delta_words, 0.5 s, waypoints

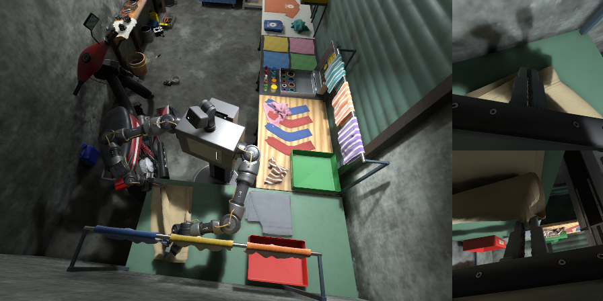R -395 1336 469, 71 70 3, -4 0 100, 10. L -324 1396 57, -45 67 -59, -79 0 61, 4. Base. Camera 2278, 2 88 48, 100 -2 0

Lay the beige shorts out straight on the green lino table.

R left 51 down 59 away 9 cw 3 tipright 2 close 5 L left 27 down 28 away 3 tipaway 3 cw 2 tipright 2 close 3 B500500500
